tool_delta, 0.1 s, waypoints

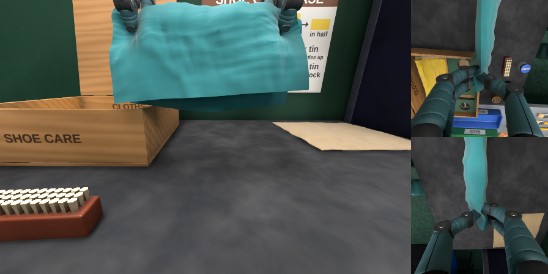R 97 -75 242, 0 100 -1, 0 1 100, 0, tips 0 -5 140, 12 5 145, -12 7 144. L -94 -77 247, 0 100 0, 0 0 -100, 0, tips 0 3 141, 12 -7 145, -12 -7 145. Base. Head 0 17. Camera 125, 0 29 96, 100 0 0

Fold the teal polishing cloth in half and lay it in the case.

R555464505497500504500t500518489i500480489m500482490 L444541504502501504500t500480488i500520489m500520490 B500499500 E501499
